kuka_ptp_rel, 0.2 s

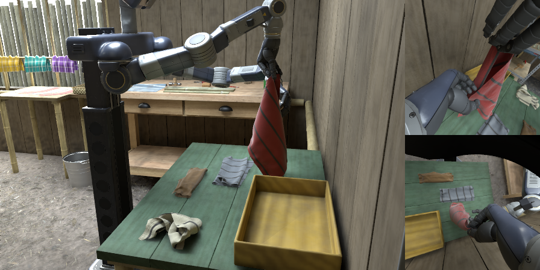R joints -15 109 -62 15 70 -115 -104, 598 -29 394, 41 -40 -82, -58 58 -57, 0, tips 15 44 124, 21 53 126, 5 50 126, -13 47 122, -28 49 109. L joints 31 75 -72 63 114 -59 8, 594 20 258, -36 -68 -64, -88 47 0, 22, tips 15 -28 124, 21 -65 126, 4 -66 125, -12 -66 122, -28 -69 109. Torso joints 570. Base. Camera 684 -1299 580, -26 92 -30, 96 26 -2

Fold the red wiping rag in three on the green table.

L: PTP_REL {A1 -0.07, A2 -0.31, A3 -0.35, A4 1.23, A5 -0.69, A6 0.91, A7 1.08}
L: GRIP(21.8)
